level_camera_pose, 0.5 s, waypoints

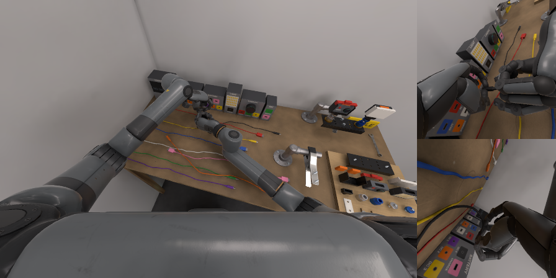R -22 524 470, -6 17 98, -100 -2 -6, 14, tips 24 24 124, 26 74 125, 6 35 77, -12 33 68. L -30 537 507, 5 100 -1, -85 4 -52, 0, tips 16 -43 106, 25 -63 109, 6 -45 64, -14 -43 56. Base. Head 0 58. Camera 1440, 0 85 53, 100 0 0
R495631368494517598400498494014t500500500i500500500m500500500r500500500 L493634377505600499415504448000t500500500i500500500m500500500r500500500 B500500500 E500500

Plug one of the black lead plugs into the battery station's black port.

R494631368494517598400498494014t500499500 Lt503491495i499509496
